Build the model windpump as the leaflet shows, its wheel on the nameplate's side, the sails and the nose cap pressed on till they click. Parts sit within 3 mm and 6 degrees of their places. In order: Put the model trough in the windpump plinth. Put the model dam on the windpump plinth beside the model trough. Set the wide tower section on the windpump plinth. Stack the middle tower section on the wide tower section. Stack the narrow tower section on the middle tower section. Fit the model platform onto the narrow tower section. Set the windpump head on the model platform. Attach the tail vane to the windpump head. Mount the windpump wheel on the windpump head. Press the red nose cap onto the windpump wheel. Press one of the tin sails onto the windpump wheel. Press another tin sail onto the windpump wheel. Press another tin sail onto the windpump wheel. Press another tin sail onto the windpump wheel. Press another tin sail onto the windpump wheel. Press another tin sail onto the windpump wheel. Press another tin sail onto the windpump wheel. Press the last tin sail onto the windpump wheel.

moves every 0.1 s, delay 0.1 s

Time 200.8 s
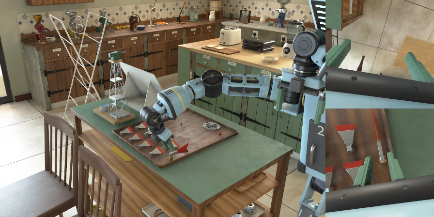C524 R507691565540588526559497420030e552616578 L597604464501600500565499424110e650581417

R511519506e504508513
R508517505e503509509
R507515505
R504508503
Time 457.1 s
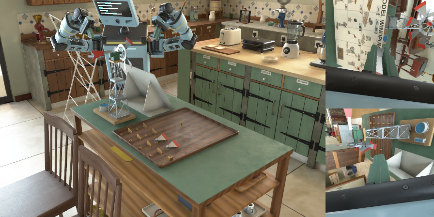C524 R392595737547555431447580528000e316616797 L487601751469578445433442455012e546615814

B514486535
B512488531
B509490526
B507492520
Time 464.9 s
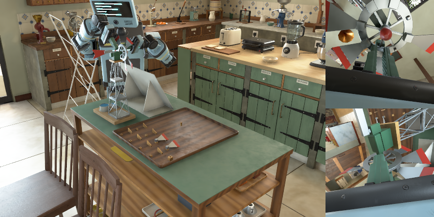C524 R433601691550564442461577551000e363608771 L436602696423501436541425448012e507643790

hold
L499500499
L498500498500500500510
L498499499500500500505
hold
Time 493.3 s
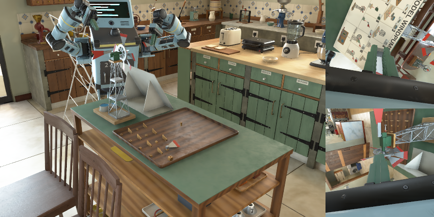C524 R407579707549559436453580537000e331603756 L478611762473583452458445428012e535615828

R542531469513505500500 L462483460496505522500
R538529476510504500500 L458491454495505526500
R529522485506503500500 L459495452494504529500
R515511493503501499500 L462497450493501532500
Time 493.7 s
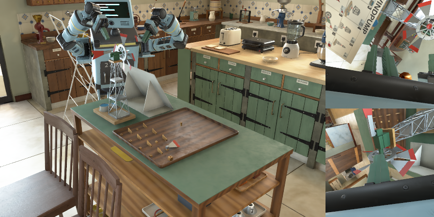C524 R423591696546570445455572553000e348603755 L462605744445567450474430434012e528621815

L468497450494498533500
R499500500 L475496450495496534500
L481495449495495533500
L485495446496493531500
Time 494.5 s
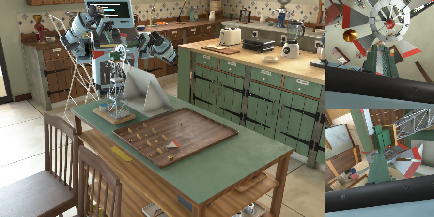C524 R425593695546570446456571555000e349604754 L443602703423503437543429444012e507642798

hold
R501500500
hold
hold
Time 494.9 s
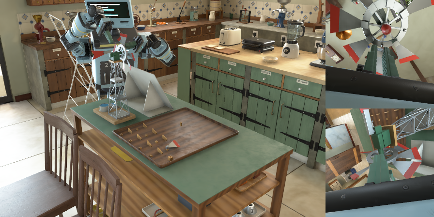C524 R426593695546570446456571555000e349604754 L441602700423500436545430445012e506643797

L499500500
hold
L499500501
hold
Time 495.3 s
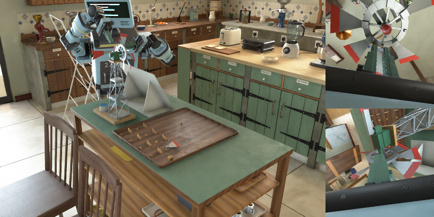C524 R425593695546570446456571555000e349604754 L441602700423500436545430445012e506643797

L500500500
hold
hold
R508507496502501502500 L499498497502500502500
R515514492504501503500 L497498494504501504500
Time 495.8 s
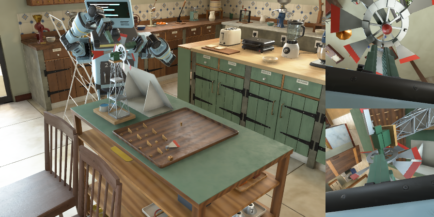C524 R426594694545571446456570556000e351604755 L441602700423500436546431444012e506642797

R519517490504501504500 L497498493504501504500
R516515491503501503500 L497499493504501503500
R509508495502501502500 L496498494
L495498496501500501500
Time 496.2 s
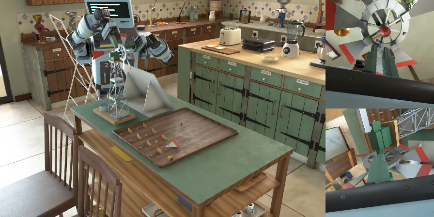C524 R433600691541576450453565560000e360603756 L439601697422500437548436440012e502640795

L496499498
hold
hold
R501501500
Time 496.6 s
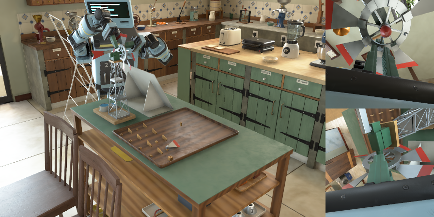C524 R433600691541576449453565560000e360603756 L438601696422500437549436440012e501640794

hold
hold
L501500500
hold
hold
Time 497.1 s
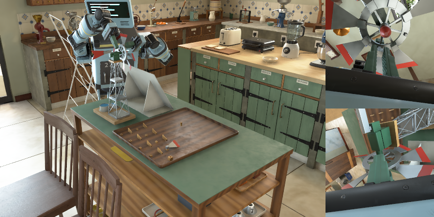C524 R433600691541576449453565560000e360603756 L438601696422500437549436440012e501640794

hold
R501500500501500499500 L499501499500501500500
R502500501 L498501498
R502500501501499499500 L496500497
L495499497
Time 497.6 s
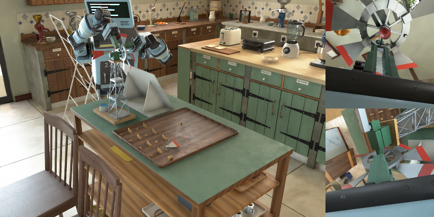C524 R434600691542576451454565560000e361603756 L438601696422500438548436440012e500640794

R501500500 L495500497
R501500501 L496500497
R501500501 L498500498500500499500
hold
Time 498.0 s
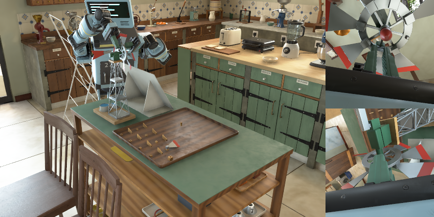C524 R434600691542576451454565560000e361603756 L436601695422500438548436440012e498639793

hold
R504500503 L497500497
R507500505 L494500495
R509500507 L492500495
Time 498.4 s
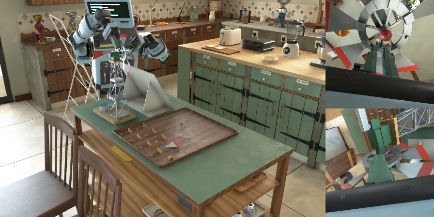C524 R434600691541576450454565561000e361603756 L436601694422501438547436439012e498638793

R510499509 L491500494
R511499509
R510500509
R508500507 L494500497
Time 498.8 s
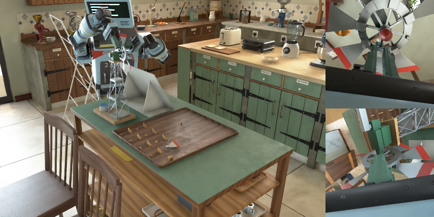C524 R434600691540576449455565561000e361603756 L436601694421501438547436439012e497638793

R504500505 L496500499
R501500502 L498500500
R499500500 L500500501
R498500499 L501500502
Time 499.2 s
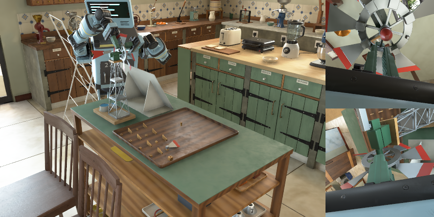C524 R434600691542576450454565560000e361603756 L436601694422501438547436440012e498639793

R497500498 L503500503
hold
L502500501
R500500500
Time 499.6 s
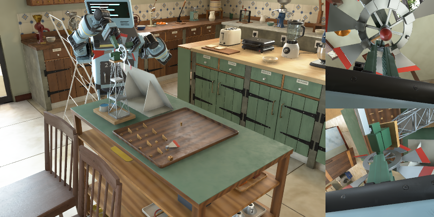C524 R433600690542576451454565560000e361603756 L437601695422501438547436440012e499639793

hold
L500500500
L499500499
L498500498500500500510
L498500499500500500505
hold
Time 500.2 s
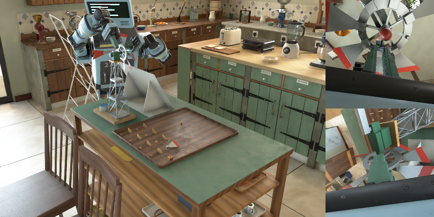C524 R433600690542576451454565560000e361603756 L436601694422501438547436440019e498639793

L500500500
hold
hold
hold
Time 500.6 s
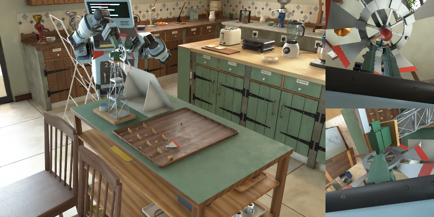C524 R433600690542576451454565560000e361603756 L436601694422501438547436440017e498639793

R494491504 L508500507
R487483508 L517500514
R483477512498499499500 L528501523500498495500
R483476514496498499500 L534502530500496489500
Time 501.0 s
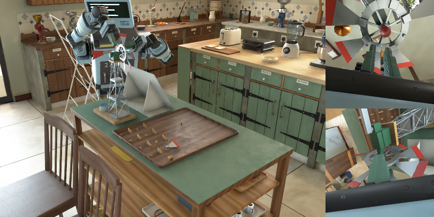C524 R429594693543575450454566559000e357601756 L443602700422503437546435440017e506641797

R478472518491494498500 L540504538499494480500
R475470525486491496500 L542508545499492472500
R473470529482489495500 L541510548500492467500
R474470531480489495500 L540512550501494465500
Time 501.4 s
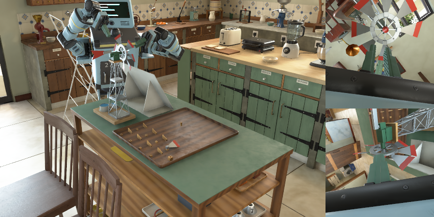C524 R418582703553562442452578540000e339602756 L461604718436528429526420445017e527633812

R480476525483491496500 L540513549501497464500
R487483517487493498500 L541512549502498464500
R494492508492496499500 L541511550504499464500
L540510550505501464500
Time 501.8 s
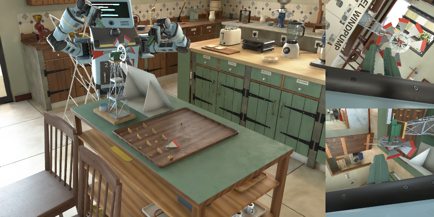C524 R412574711561548436452586518000e328604757 L476609737458554427490418444017e536626824

L540509550506502464500
L541507550507503464500
L541505549509504465500
L539502546510504467500
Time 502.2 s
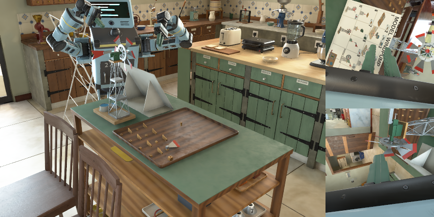C524 R412574711561547436452586517000e327605757 L496612761494575435445443439017e542618840

R500500500 L530500535509503472500
L520499523508502479500e500486511
L510499511505501489500e499489507
hold
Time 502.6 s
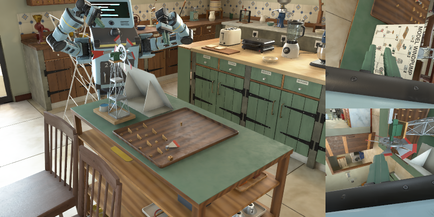C524 R412574711561547436452586517000e327605757 L505612771516580442430468436017e543614845

hold
hold
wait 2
B499501497
B497503493
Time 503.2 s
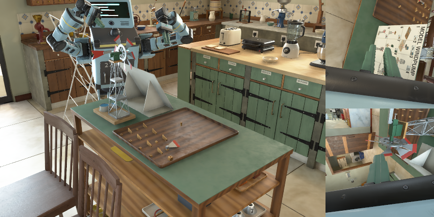C524 R412574711561547436452586517000e327605757 L505612772516580443429469436017e543613846

B495505488
B492507484
B490509478
B488511473
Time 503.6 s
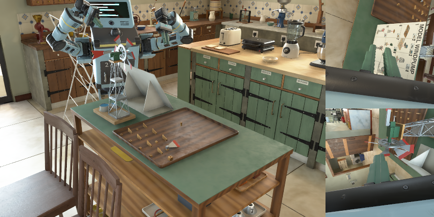C524 R407574714559547434453586519000e324605764 L503612771514580442427469439017e544613843

B487513469
B485515465
B483517460
B481519455
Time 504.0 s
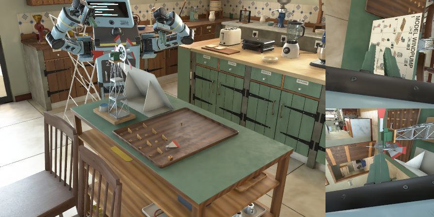C524 R396574722552547428455586524000e318605781 L497612769508580441421469447017e545613836

B479521451
B477523447
B476524443
B475526439
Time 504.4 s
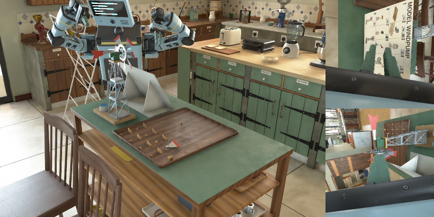C524 R381574736540547421459586530000e312605807 L488612767499580441414469459017e545613826

B474528436
B472529433
B470530430
B469532426
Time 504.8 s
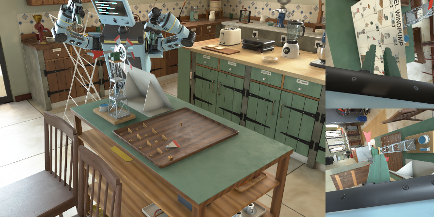C524 R367574754527547416465586537000e311605832 L477612767489580442409469474017e544613816

B469534424
B468535422
B467535420
B466536418
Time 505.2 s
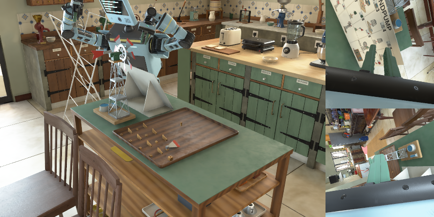C524 R352574786504547412476586544000e319605880 L462612770475580446405469498017e538613799

B466536416
B465537414
B465538414
B465538414
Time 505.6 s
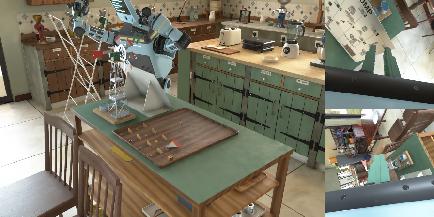C524 R345574820482547413488586549000e337605920 L447612777462580454408469522017e528613786

B464539413
B464539412
B464539412
B464538412
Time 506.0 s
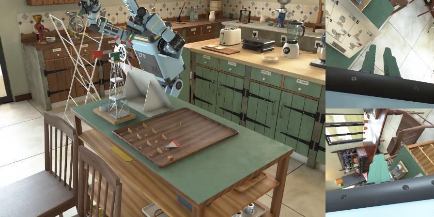C524 R347574856460547421501586551000e366605954 L435612787452580466416469545017e515613775

B465538413
B465538414
B465537415
B466536417
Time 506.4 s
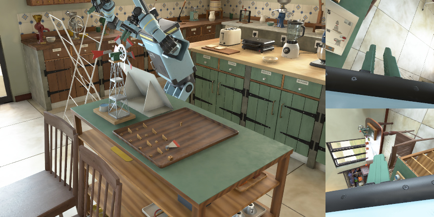C524 R358574889441547434514586549000e402605979 L425612801444580479431469565017e500613768

B467535419
B468535421
B468534423
B469532426
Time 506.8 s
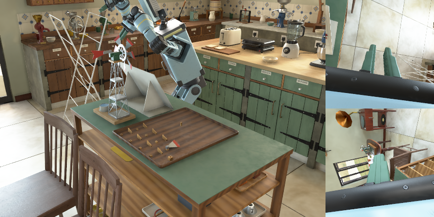C524 R376574917427547450525586544000e440605994 L420612815441580493449469580017e485613765

B470531429
B471530431
B473528434
R499500499 B474527438
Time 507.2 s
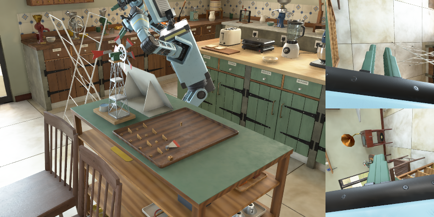C524 R395574935419547465533586538000e466605998 L419612826441580504465469588017e475613765

B475525441
B477523445
B479521449
B480520454
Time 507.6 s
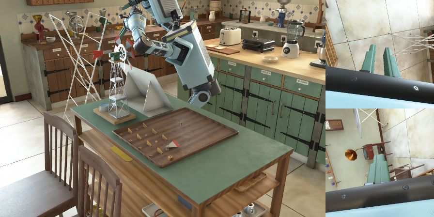C524 R417574950413547482540586531000e503605997 L419612838443580516483469593017e461613768

B482518458
B484516463
B486514467
B488512471
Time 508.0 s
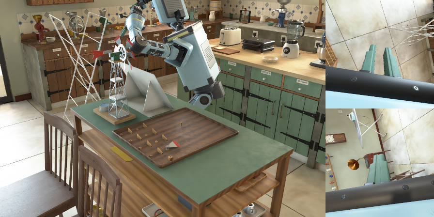C524 R432574956412547492543586526000e522605994 L421612846445580523494469595017e454613770

B490510476
B492508481
B494506486
B496503491
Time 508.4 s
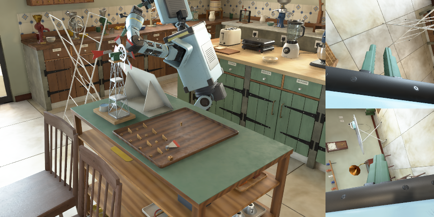C524 R441574959412547498545586523000e532605991 L422612850447580527501469595017e451613772

B498501496
B498502500
B496504503
B492508505
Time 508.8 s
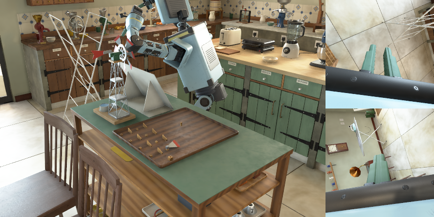C524 R442574960412547499545586523000e533605990 L422612850447580527502469595017e451613771

B488512508
B484515510
B481518512
B477521514
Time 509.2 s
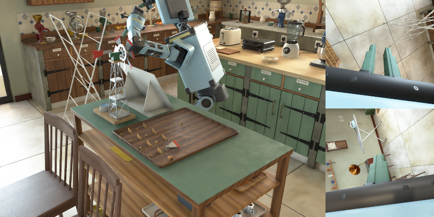C524 R443574949412547497545586524000e533605980 L425612839446580526499469595017e457613760

B475524516
B472526518
B469529520
B467531521
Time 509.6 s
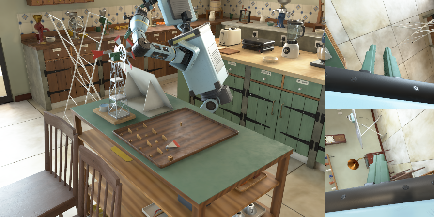C524 R444574929412547492543586526000e533605964 L433612818445580523494469595017e469613739

B465533522
B463535524
B461536525
B460537525
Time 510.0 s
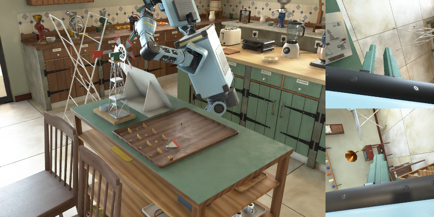C524 R448574901413547486542586529000e534605941 L444612790444580519488469594017e486613713

B459538526
B459538527
B459538526
B459538526
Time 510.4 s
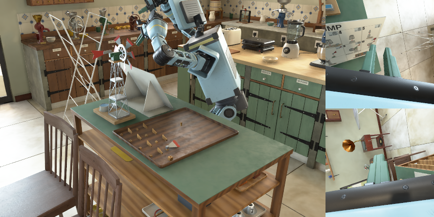C524 R455574870414547480539586532000e537605917 L459612759442580515481469593017e507613685

B459538526
B460537526
B461536524
B463534523
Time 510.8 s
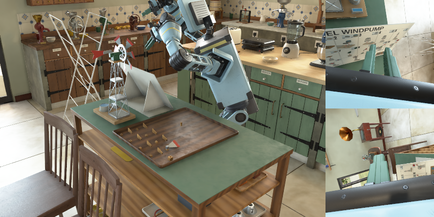C524 R464574839416547473537586535000e542605893 L477612729441580510473469591017e530613660

B465533522
B468531521
B470529520
B472526518
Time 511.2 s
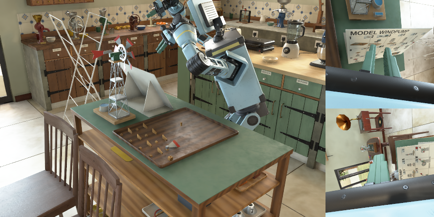C524 R473574814418547468534586538000e547605874 L494612705441580507468469589017e550613640

B475523516
B479520514
B482517512
B485514509
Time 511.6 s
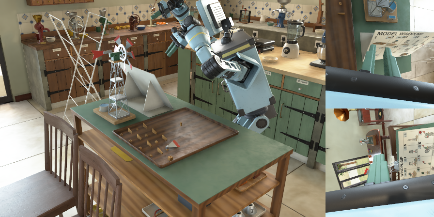C524 R480574799419547464532586539000e551605863 L505612691440580504464469588017e562613630

B489511507
B493508505
hold
hold
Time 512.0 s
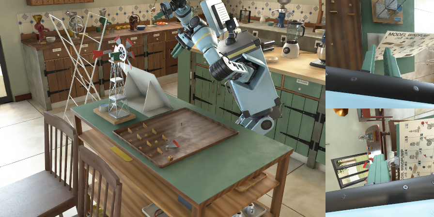C524 R484574790420547462531586540000e554605856 L512612682440580503462469587017e570613623

hold
hold
hold
hold
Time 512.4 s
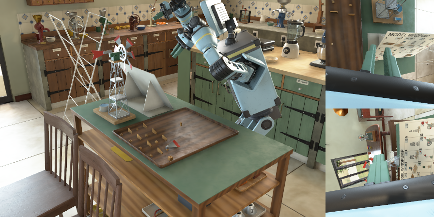C524 R484574791420547462532586540000e553605856 L511612683441580502462469587017e570613624

hold
hold
L499510485501498496514
L498521468501496492500
